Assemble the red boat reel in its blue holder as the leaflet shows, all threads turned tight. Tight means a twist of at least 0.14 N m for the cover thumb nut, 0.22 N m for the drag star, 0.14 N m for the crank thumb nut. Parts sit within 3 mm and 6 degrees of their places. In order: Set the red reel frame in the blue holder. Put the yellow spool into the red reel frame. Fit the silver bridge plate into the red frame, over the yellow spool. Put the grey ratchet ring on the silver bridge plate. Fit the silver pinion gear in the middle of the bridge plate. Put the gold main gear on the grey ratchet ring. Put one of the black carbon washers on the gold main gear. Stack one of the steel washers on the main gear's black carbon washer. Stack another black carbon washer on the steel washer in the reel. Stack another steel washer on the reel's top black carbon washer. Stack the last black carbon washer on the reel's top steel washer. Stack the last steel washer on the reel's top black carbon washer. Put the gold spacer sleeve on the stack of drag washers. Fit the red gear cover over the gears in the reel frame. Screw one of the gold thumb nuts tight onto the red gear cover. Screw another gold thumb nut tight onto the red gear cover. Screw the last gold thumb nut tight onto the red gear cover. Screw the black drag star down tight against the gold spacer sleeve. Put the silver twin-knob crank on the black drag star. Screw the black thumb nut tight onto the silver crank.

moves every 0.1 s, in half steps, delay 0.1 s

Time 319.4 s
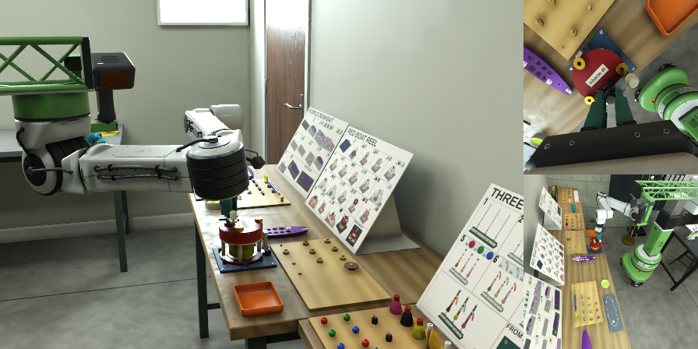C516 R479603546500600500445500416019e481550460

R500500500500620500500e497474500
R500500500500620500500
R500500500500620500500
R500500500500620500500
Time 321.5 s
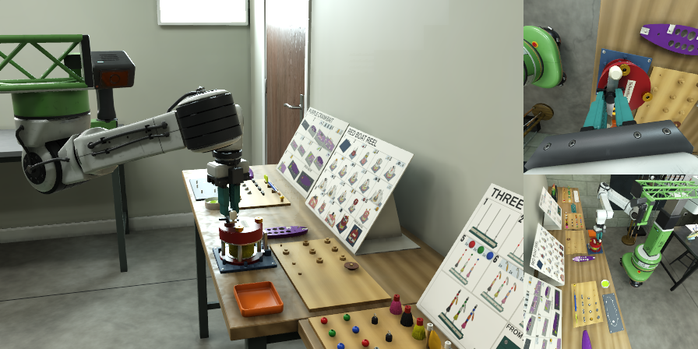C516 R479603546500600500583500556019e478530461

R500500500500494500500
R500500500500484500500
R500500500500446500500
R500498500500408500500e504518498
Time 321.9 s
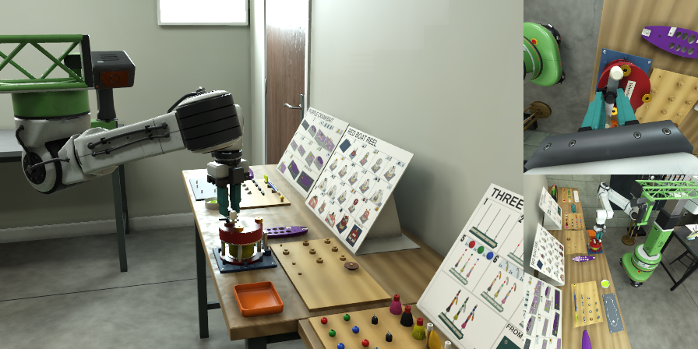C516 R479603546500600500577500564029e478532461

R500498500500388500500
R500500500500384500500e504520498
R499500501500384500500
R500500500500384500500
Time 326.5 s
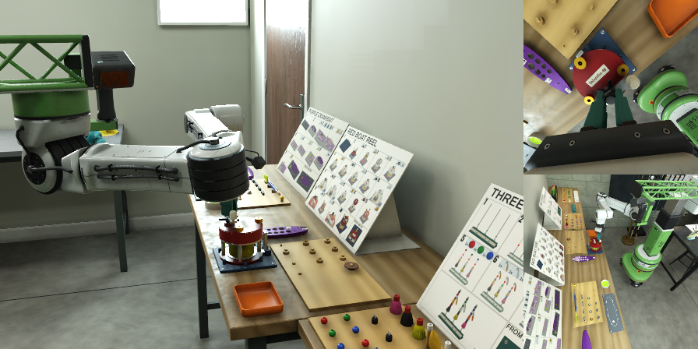C516 R479603546500600500448500415019e481550460

R500500500500618500500
R500500500500616500500
R500500500500616500500e497476500
R500500500500616500500
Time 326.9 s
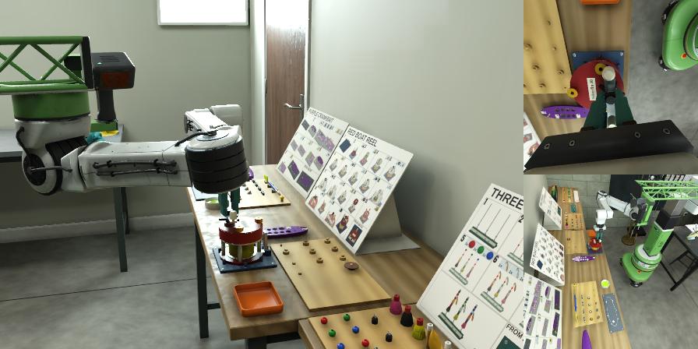C516 R479603546500600500402500481019e481546459

R500500500500618500500
R500500500500618500500
R500500500500616500500e497478503
R500500500500616500500
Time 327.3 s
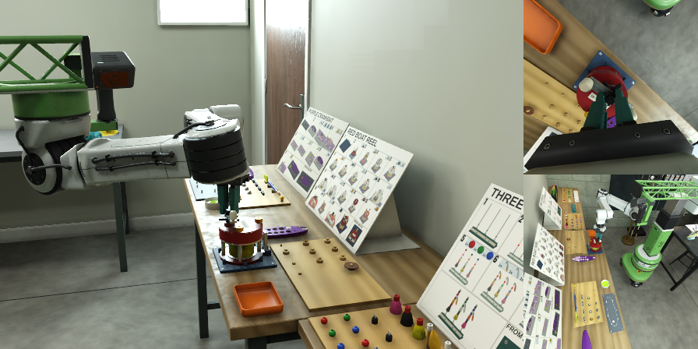C516 R479603546500600500420500561019e480542460

R500500500500616500500e496474502
R500500500500618500500
R500500500500618500500
R500500500500616500500e494474503
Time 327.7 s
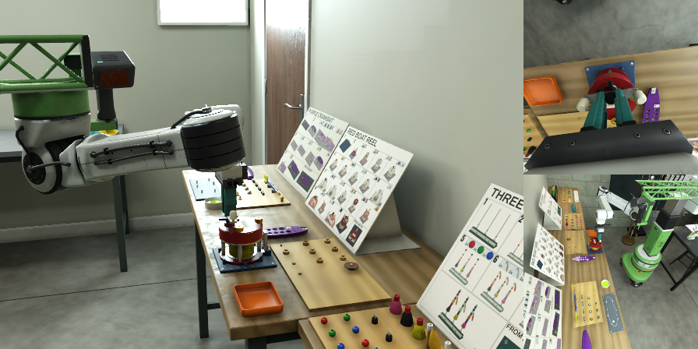C516 R479603546500600500492500600019e479537460

R500500500500616500500
R500500500500618500500
R500500500500618500500e494474503
R500500500500592500500
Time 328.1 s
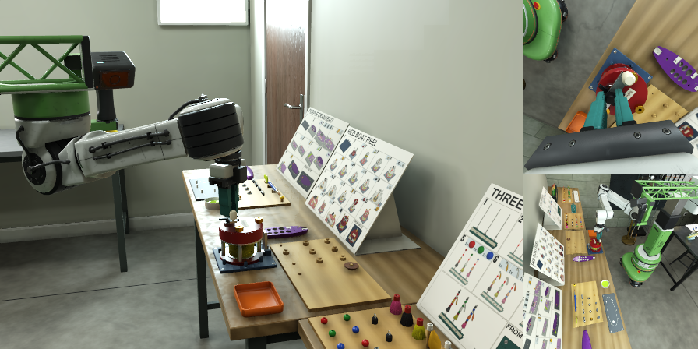C516 R479603546500600500569500573019e478532461

R500500500500546500500
hold
hold
R500500500500498500510
R500500500500496500509
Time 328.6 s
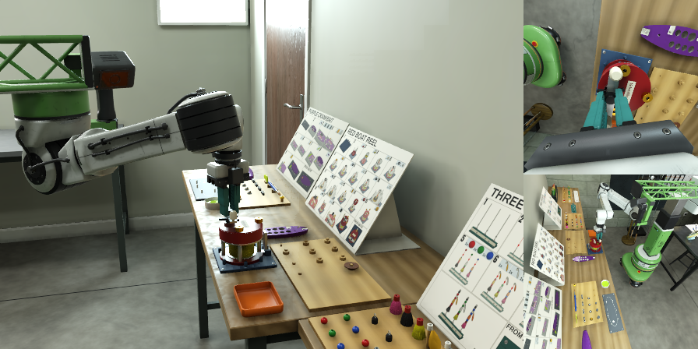C516 R479603546500600500582500557019e478531461

R500500500500494500500
R500500500500484500500
R500500500500448500500
R500498500500408500500e504518498
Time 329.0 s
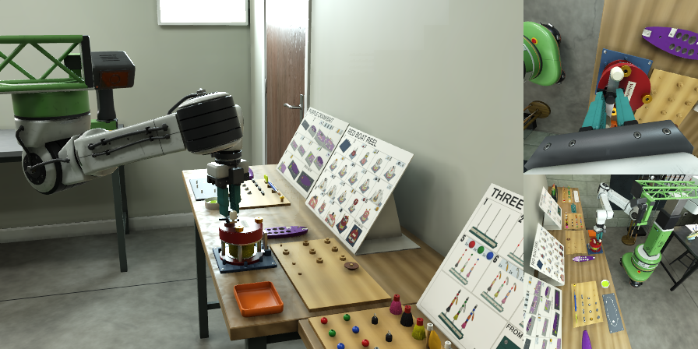C516 R479603546500600500576500565028e478532461

R500498500500386500500
R500500500500382500500e506522497
R500500500500382500500
R499500499500382500500
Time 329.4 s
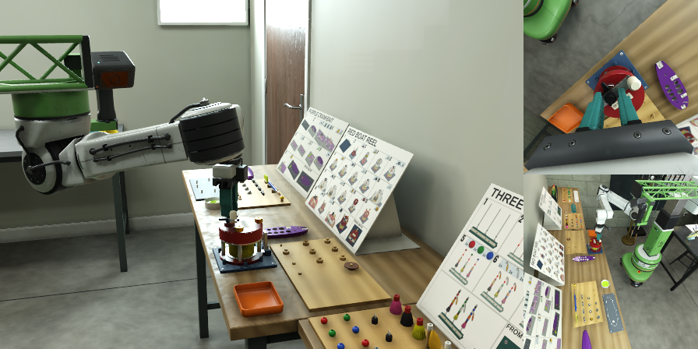C516 R479603546500600500507500600028e479537460

R500500500500382500500e504524498
R500500500500382500500
R500498500500382500500
R500500500500382500500e503516500
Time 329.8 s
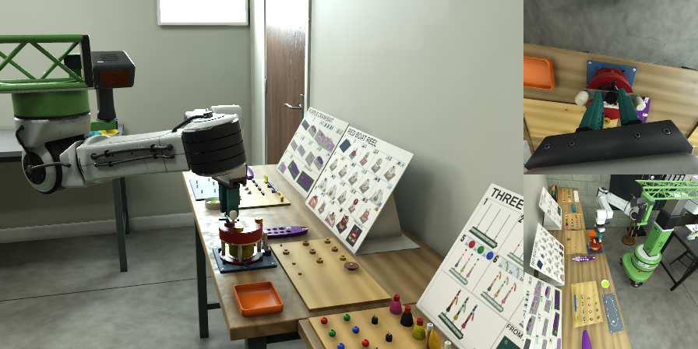C516 R479603546500600500430500571028e480542459

R500500500500382500500
R500500500499382499500
R500498500500382500500
R499498501500382500500e503518500
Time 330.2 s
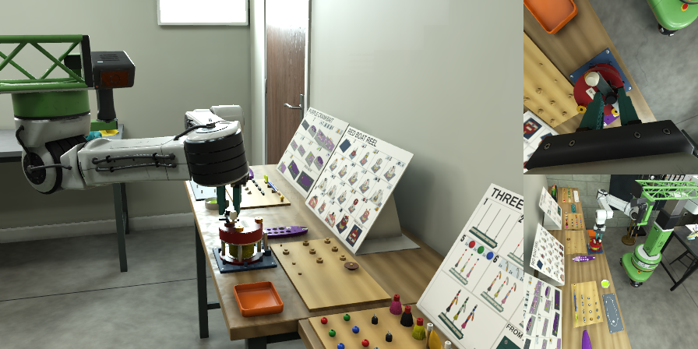C516 R479603546500600500400500505028e481545460

R500500500500382500500
R499500499500380500500
R499500499500382500500e501514501
R500500500500382500500
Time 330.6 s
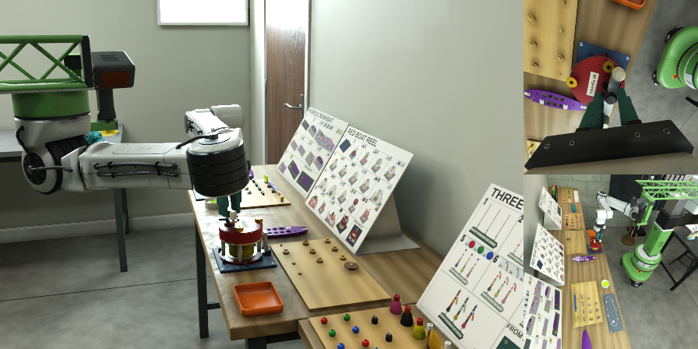C516 R479603546500600500438500421028e481550460

R500500500500382500500
R500500500500382500500e501518499
R500498500501382499500
R500498500501390499500
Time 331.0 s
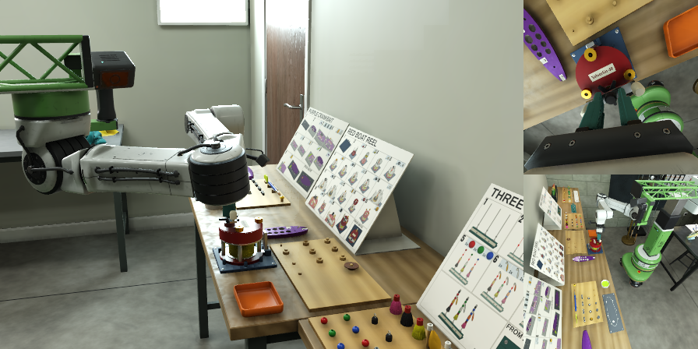C516 R479603546500600500508500400028e482553460

R500500500500428500500
hold
hold
R500500500500500500500
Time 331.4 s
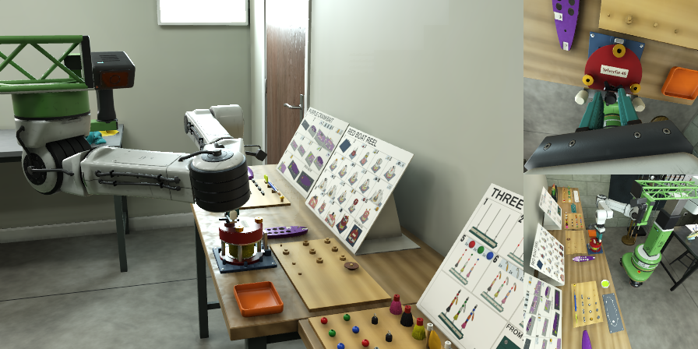C516 R479603546500600500557500418028e482556460

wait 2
R500498500500502500472
hold
R499498499500502500500
R497500500500502500500
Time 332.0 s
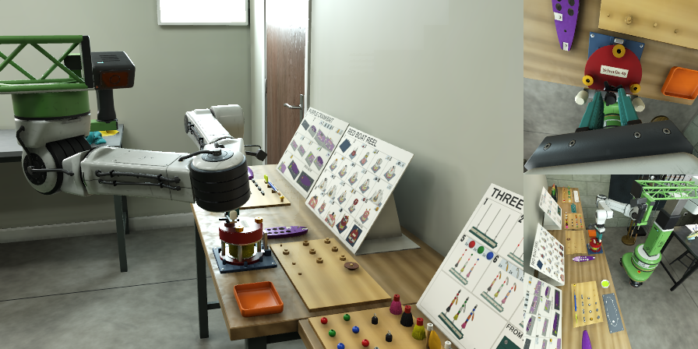C516 R479603546500600500556500417020e482556460

R500500500500506500500
R500500500500516500500e500492500
R500500500500552500500
R500500500500592500500e499480499
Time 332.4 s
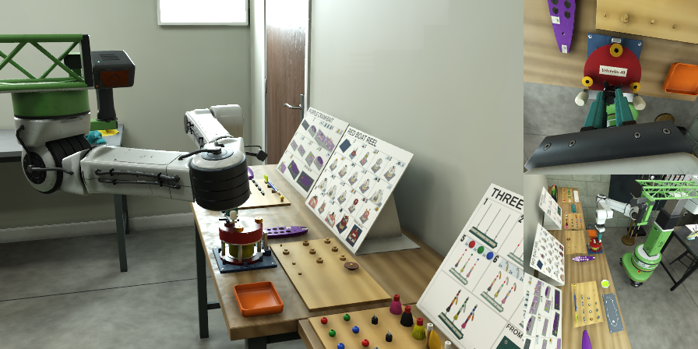C516 R479603546500600500542500409019e482555460

R500500500500614500500
R500500500500618500500
R500500500500618500500e499484499
R500500500500618500500
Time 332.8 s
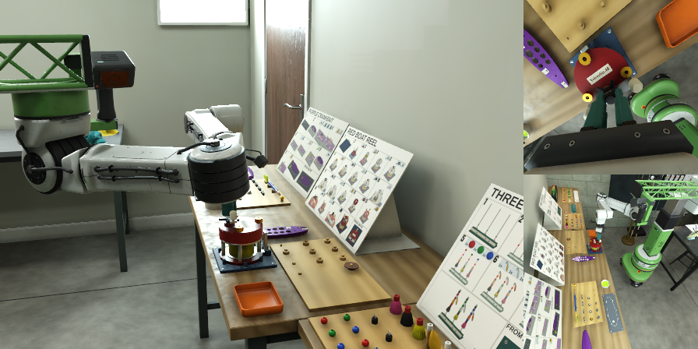C516 R479603546500600500461500408019e481551460

R500500500500618500500e497476497
R500500500500618500500
R499500501500618500500
R499500501500618500500e499482501
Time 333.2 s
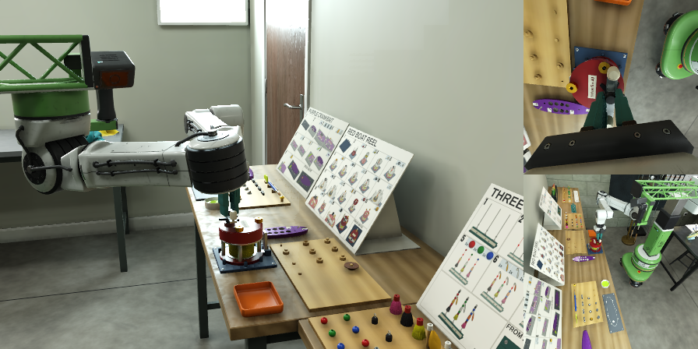C516 R479603546500600500405500468019e481547460

R500500500500618500500
R500500500500618500500e496474499
R500500500500620500500
R500500500500620500500
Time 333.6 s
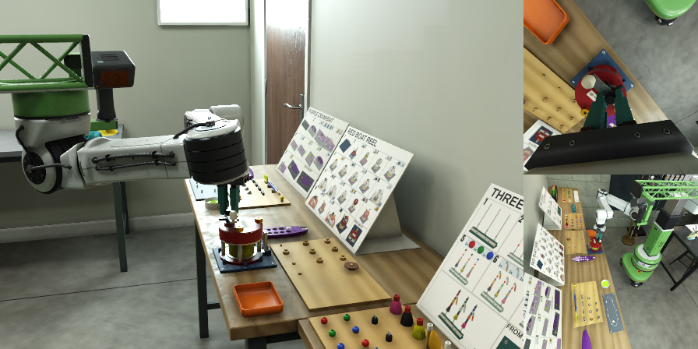C516 R479603546500600500413500550019e480542460

R500500500500618500500
R500500500500618500500e496474502
R500500500500618500500
R500500500500618500500
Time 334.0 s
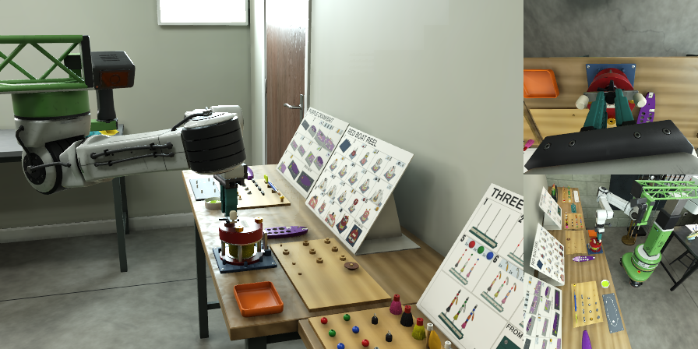C516 R479603546500600500480500598019e479538460

R500500500500618500500e496478504
R500500500500618500500
R500500500500618500500e495474506
R500500500500612500500
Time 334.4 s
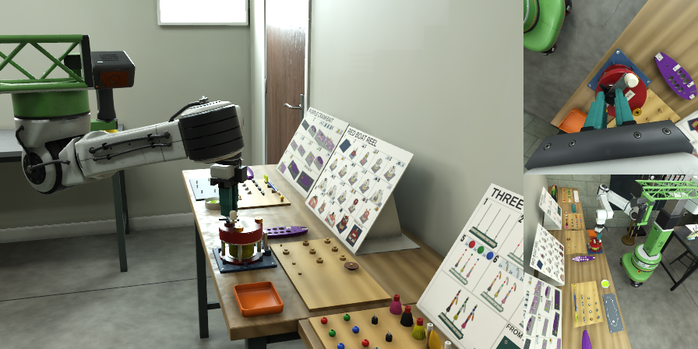C516 R479603546500600500560500580019e479533460

R500500500500572500500
R500500500500528500500
hold
hold
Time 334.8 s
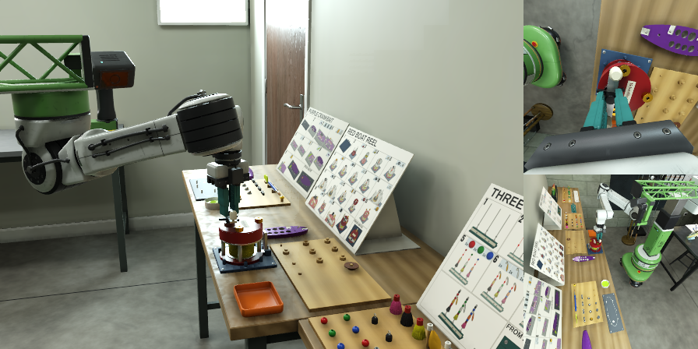C516 R479603546500600500582500557019e478531461

R500500500500498500510
R500500500500496500509
R500500500500494500500
R500500500500484500500
R500500500500446500500e501506499
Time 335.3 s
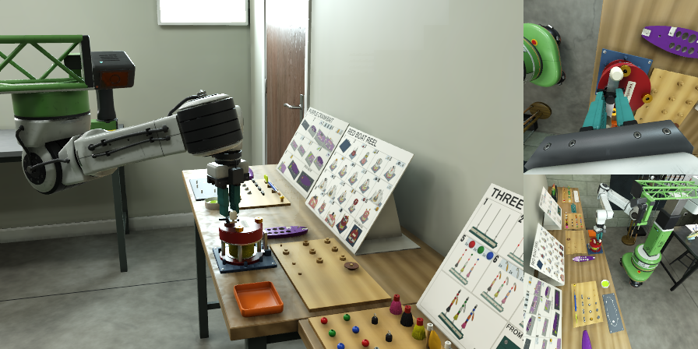C516 R479603546500600500579500561028e478532460

R500500500500408500500
R500500500500388500500
R500500500500382500500e506524497
R500498500500382500500
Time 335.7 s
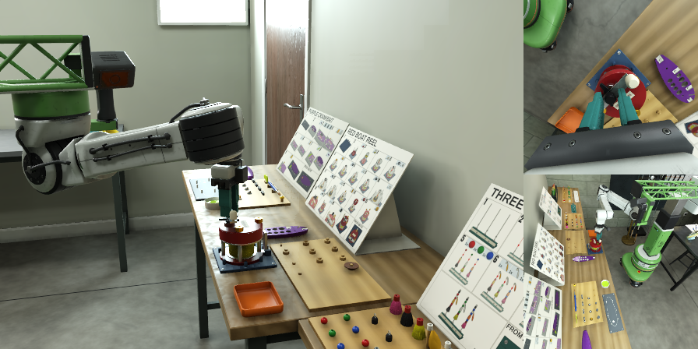C516 R479604546500600500517500598028e479536460

R500498500500382500500
R500500500500382500500e504524501
R500500500500382500500
R500500500499382499500e504518501
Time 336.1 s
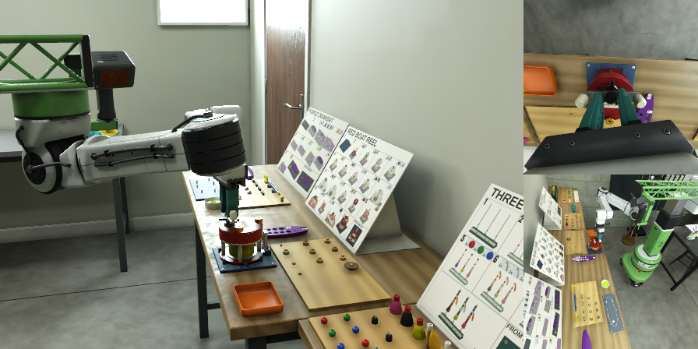C516 R479603546500600500438500578028e480541459

R500500500500382500500
R497500500500382500500
R499500499500382500500e501516499
R500498500500380500500
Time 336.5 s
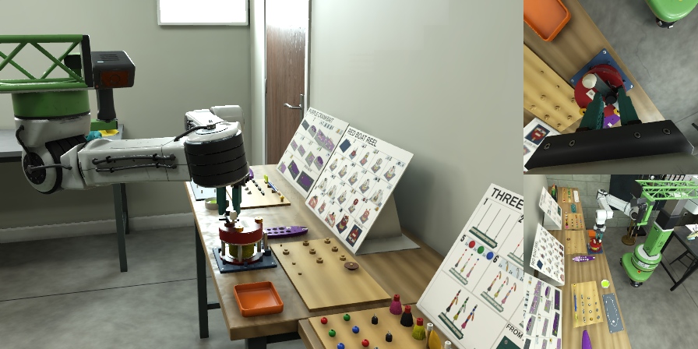C516 R479604546500600500401500516028e481545459

R500498500500382500500
R500500500500382500500e503518503
R500500500500382500500
R500500500500382500500
